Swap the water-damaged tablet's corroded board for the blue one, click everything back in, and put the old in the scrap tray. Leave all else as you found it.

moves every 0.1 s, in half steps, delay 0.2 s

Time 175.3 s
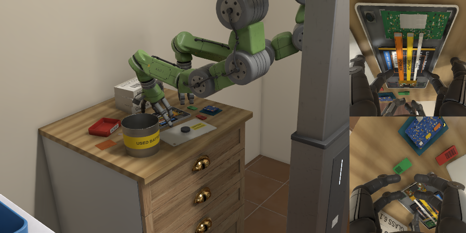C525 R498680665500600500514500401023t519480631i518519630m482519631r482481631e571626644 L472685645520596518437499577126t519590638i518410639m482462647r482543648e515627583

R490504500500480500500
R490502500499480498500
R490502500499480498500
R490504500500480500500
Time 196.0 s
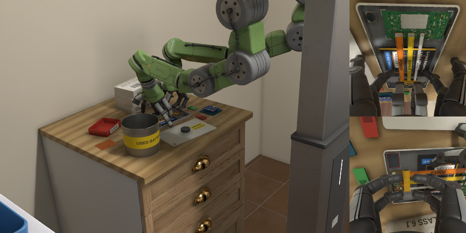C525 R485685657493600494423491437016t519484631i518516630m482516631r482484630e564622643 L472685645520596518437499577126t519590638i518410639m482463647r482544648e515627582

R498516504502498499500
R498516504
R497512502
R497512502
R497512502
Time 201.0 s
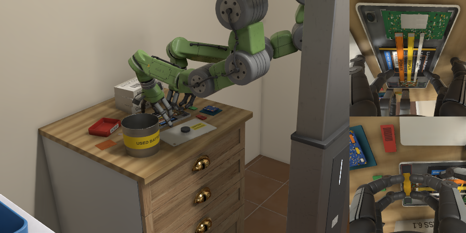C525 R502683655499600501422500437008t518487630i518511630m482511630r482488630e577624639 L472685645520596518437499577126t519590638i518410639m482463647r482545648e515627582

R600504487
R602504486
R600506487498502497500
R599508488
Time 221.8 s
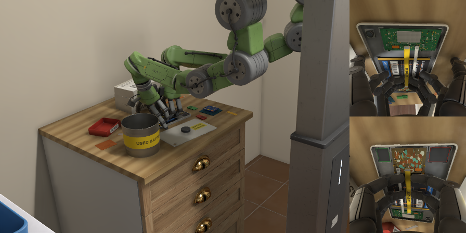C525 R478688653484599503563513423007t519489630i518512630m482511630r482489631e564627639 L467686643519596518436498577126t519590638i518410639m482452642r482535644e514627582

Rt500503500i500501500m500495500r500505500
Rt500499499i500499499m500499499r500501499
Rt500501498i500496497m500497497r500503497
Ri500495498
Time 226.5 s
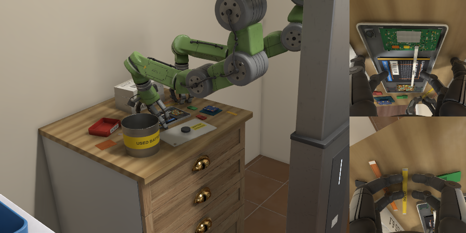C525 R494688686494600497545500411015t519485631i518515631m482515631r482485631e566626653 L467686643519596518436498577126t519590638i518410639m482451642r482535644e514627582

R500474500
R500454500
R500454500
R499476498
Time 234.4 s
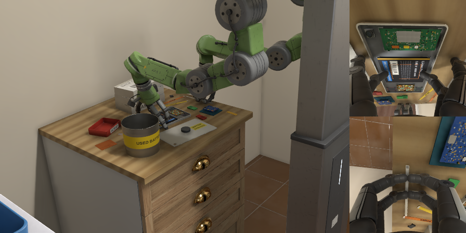C525 R519689685494600503444500417000t519493631i518507631m482506630r482494630e588629644 L467686643519596518436498577126t519590638i518410639m482451642r482535644e514627582

Rt500495500i500506500m500507500r500493500
Rt499494500i500507500m500507500
Ri500505501r500494501
Rt499497500
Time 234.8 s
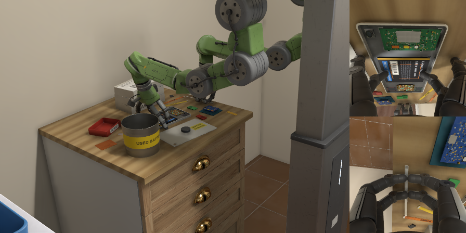C525 R519689686494600503444500417007t519488631i518511630m482511630r482489630e588629644 L467686643519596518436498577126t519590638i518410639m482451642r482535644e514627582

Rt500498500
hold
R500494500
R500484500
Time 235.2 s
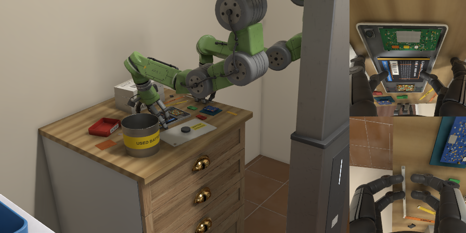C525 R519689686494600503444500417012t518485631i518513631m482513630r482487630e588629644 L467686643519596518436498577126t519590638i518410639m482451642r482535644e514627582

R499462498t500501499e498496501 Le506506498
R499448498
R499460498t500502499
hold
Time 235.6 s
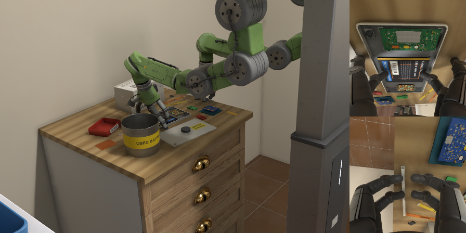C525 R519682686494600504444500417012t518485631i518513631m482513630r482486631e588627644 L467686643519596518436498577126t519590638i518410639m482451642r482534644e514627582

hold
R500500500t500501501
hold
hold
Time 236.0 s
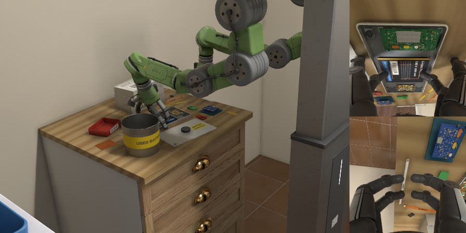C525 R519680686494600504444500417011t518487630i518513631m482513630r482486631e588627644 L467686643519597518436498577126t519590638i518410639m482451642r482534644e514627582

hold
hold
hold
R498500497500498500500t500499500
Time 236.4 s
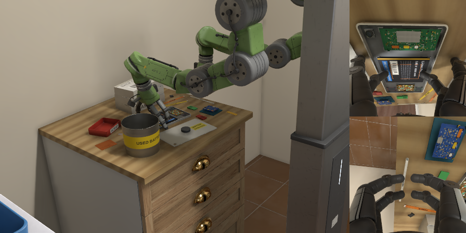C525 R519680686494600503444500417010t518487631i518513631m482513630r482486631e588627644 L467686643519597518436498577126t519590638i518410639m482451642r482534644e514627582

R489502488500484500500t500494500i500506500m500506501r500494500 L510514493
R478504481502470499500t500488500i500512500m500512501r500489500 L510504493
R472504476500462497500t500484500i500517500m500516500r500484500 L509494496m500495501
R472502476500460497500t500485501i500516501m500515501r500485501 L510486500m500501502
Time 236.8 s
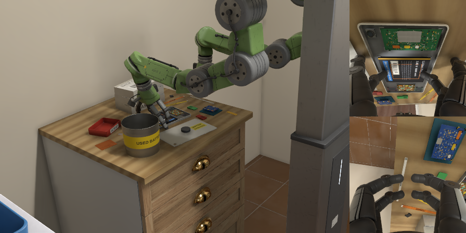C525 R516681683495600503456501410025t518479631i518520631m482520631r482480631e587627644 L468686643519597517436499577126t519590638i518410639m482443642r482538644e514627582

R474504475502460499500 L517490510
R476504475502460499500i500505501 L526500515m500502501
R476504475500460500500 L521510512
R475504476500462500500 L510514503
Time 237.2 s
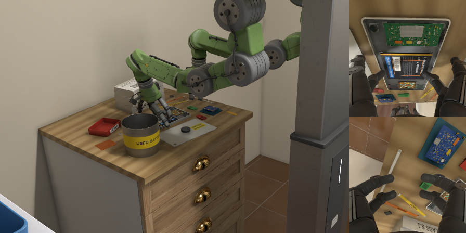C525 R510682678496600502484502401050t518467632i518533632m482532632r482468632e583627644 L471685645519597516437499577126t519590638i518410639m482445644r482540646e516626582

R472504476500462500500 L502514499
R472506476500460497500 L503520498
R472506476500460497500 L503526498
R473504478500462497500 L502530496
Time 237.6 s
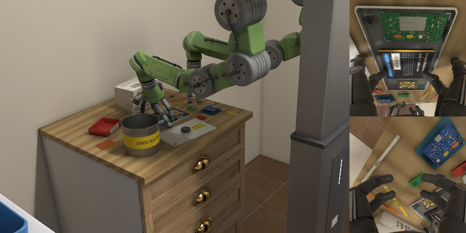C525 R505683673497600501512502401050t518467632i518533632m482533632r482467632e579627644 L471686645518597518437497577126t519590638i518410639m482445644r482538644e516627582

R473504478499462498500 L504530495i500501499m500503502
R472506479499462498500 Li500499497m500505503
R470506477500460497500 Li500498497m500506504
R470506477500460497500 Li500500499
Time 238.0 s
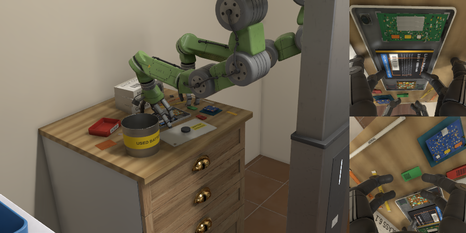C525 R500684669498600500536501407050t518467632i518533632m482533632r482467632e574627644 L471686646518596519437497577126t519590638i518410638m482444644r482537643e516627582

R470504477500460497500 Li500501501m500506503
R472504479499464498500 Li500502503
R482502486499478498500
hold
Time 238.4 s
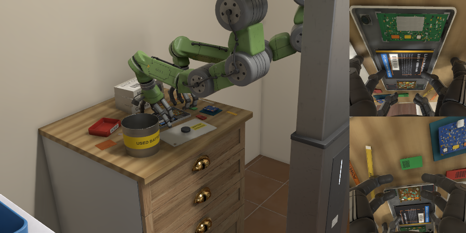C525 R494685664500600500560500420050t518467632i518533632m482533632r482467632e568626644 L471686646519596518437498578126t519590638i518409637m482444645r482536643e515627583

hold
hold
R498500501500500500500
R498502501
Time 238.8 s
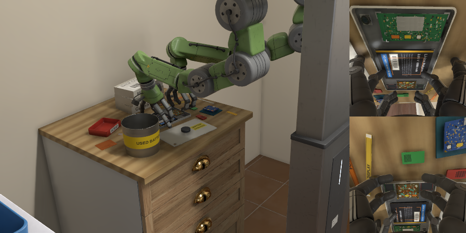C525 R494685664500600500563500422050t518467632i518533632m482533632r482467632e567626643 L471686646520596518437498578126t519590638i518410639m482444645r482536643e515627583

R497512502
R497520502
R497518502
R498514501
R500512500
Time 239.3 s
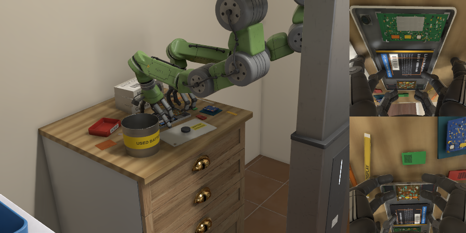C525 R493688664500600500563500422050t518467632i518533632m482533632r482467632e567626644 L471686646520596518437498578126t519590638i518410639m482444645r482536643e515627583

R499510498
R500512500
R500514500500498500500
Rm500502502
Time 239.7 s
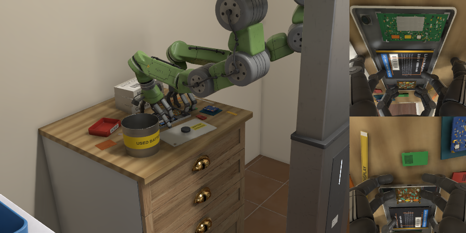C525 R493689664500600500563500422050t518467632i518533632m482532631r482467632e567627644 L471686646519596518437498578126t519590638i518410639m482444645r482537643e515627583

hold
Rr500499501
Rm500503503
Rt500503499i500497499m500501502r500503500
Rt500505499i500495499m500500501r500505500
hold
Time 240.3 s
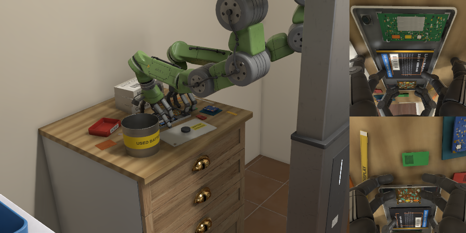C525 R493689664499600500563500423050t518467632i518533632m482532630r482467631e567627644 L471686646519596518437498578126t519590638i518410639m482444645r482537644e515627583

Rt500503499i500496499
Rt500505500i500495500m500500501r500506500
Rt500506500i500495500r500501500
Ri500495500
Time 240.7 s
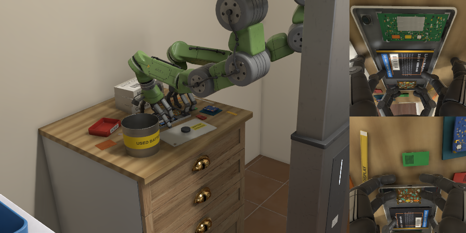C525 R493689664499600500563500423039t518472631i518527631m482532630r482470631e567627644 L471686646519596518437498578126t519590638i518410639m482444645r482537644e515627583

Ri500495500
Ri500495500m500500501
Ri500495500m500500501
Rt500501500i500495500
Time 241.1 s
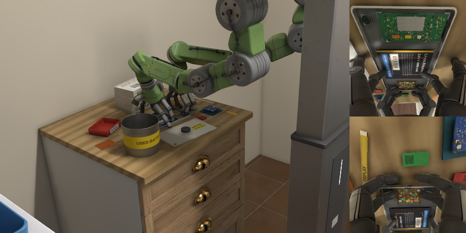C525 R493689664499600500563500423028t518477631i518521631m482532630r482469631e567627644 L471686646519596518437498578126t519590638i518410639m482444645r482537644e515627583

Ri500495500
Rt500502500i500495500
Ri500495500
Ri500495500
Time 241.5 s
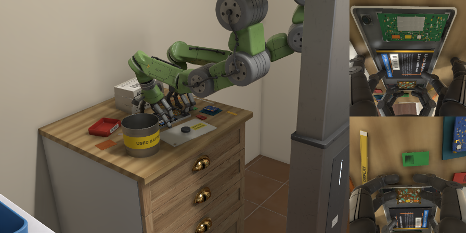C525 R493689664499600500563500423022t518478631i518516631m482532630r482469631e567627644 L471686646519596518437498578126t519590638i518410639m482444645r482537644e515627583

Rt500501500i500495500
Rt500502500
hold
hold
